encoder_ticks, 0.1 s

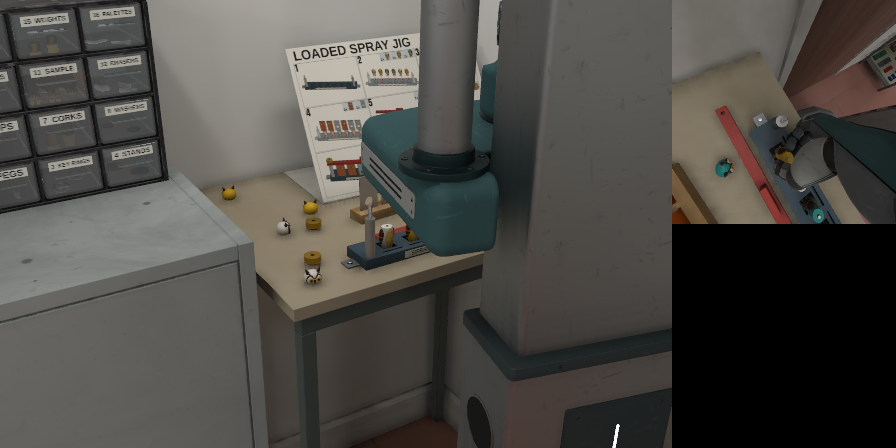R joints 25 40 138 -4 124, 388 -132 57, 59 27 -76, -62 -44 -65, 8, tips 17 48 120, 23 70 99, 5 73 105. Torso joints 720. Base. Camera -693 450 551, 88 -23 -42, -27 -96 -2
2334,2500,3619,2002,3458,8,17,48,120,23,70,99,5,73,105,720,0,0,2048

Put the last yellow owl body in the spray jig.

2334,2503,3620,1998,3458,0,18,56,115,23,69,99,5,72,105,720,0,0,2048
